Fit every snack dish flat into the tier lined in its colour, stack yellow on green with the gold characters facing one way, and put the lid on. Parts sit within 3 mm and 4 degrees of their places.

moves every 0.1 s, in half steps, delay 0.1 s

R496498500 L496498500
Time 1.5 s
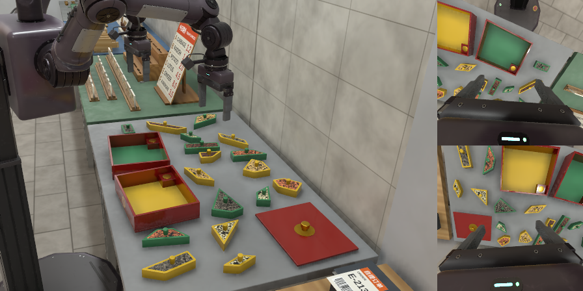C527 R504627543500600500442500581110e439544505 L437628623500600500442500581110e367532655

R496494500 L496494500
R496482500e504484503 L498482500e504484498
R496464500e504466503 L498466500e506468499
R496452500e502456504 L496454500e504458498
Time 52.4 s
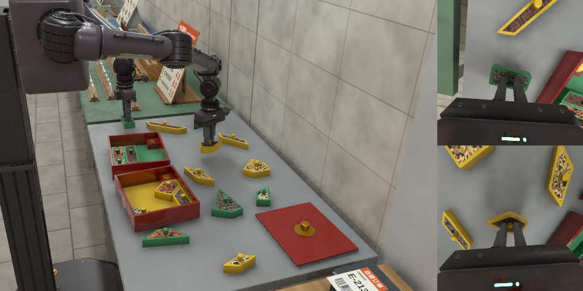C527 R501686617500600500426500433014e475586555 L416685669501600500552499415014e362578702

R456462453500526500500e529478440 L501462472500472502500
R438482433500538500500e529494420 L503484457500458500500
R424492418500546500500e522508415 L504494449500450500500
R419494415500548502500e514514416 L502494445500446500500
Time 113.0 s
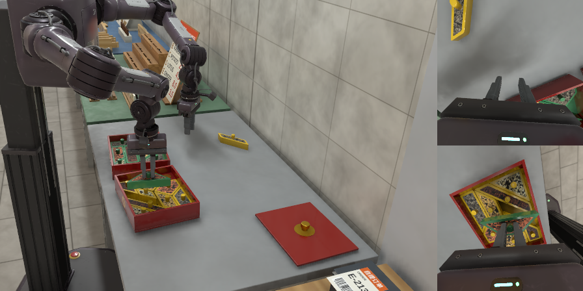C527 R455678540500600500401500485014e440578473 L485684635500600501475501403036e450583692

R450500617500496500500 L601500550500462500500e521496473
R450500617502496502500e579510621 L600500548500462498500
R451502615502496500500e568502633 L598502549500462498500
R454502606500496500500e553492641 L590502544502466498500
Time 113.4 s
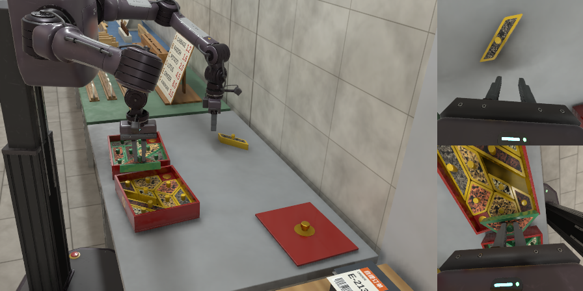C527 R445679566500600500402500482014e459582496 L508684646499600500504500400036e454582687

R457504592e535496621 L577504537502470500500
R468504568502498500500e514508583 L558502527500476498500
R478504539502498500500e503514544 L534502516500486498500
R488502516e500508518 L515500506502494498500
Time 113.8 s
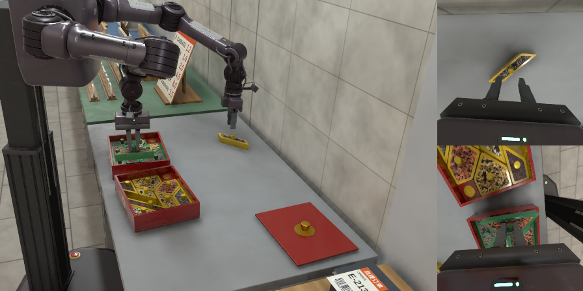C527 R437680585500600500402500480014e467583523 L523686654499600500525500403036e459585677

Re500498504
L498498498
hold
hold
hold
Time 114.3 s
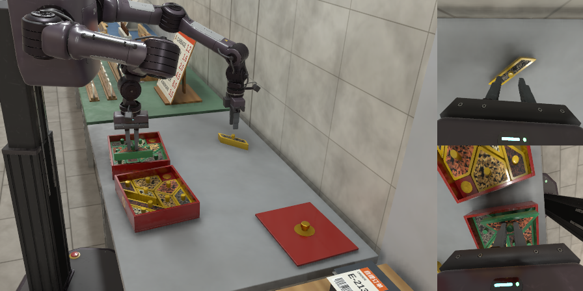C527 R436680586500600500402500480014e467583526 L525686654500600501526501404036e460585675

hold
R500500496
L496496497
hold
R498498498
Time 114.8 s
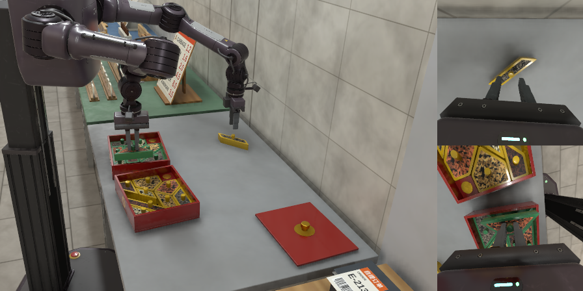C527 R437680586500600500402500480014e467583525 L525686654500600501526501404036e460585675

hold
L496500498
R498500498 L496504498
R498504498 L496508498
R496510498 L498510496
